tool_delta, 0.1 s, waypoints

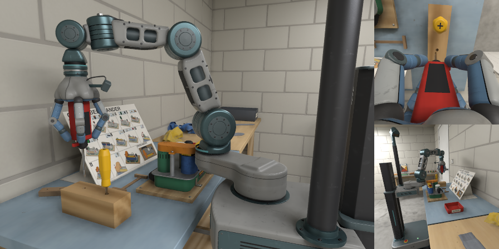R -294 143 663, 1 100 0, -91 1 -41, 48, tips 0 -35 156, 34 0 157, 0 32 156, -33 0 157. Base. Camera 370, 0 17 99, 100 -1 0

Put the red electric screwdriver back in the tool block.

R502504506499500500486t500531485i454498471m500457473r546500471 B500500500
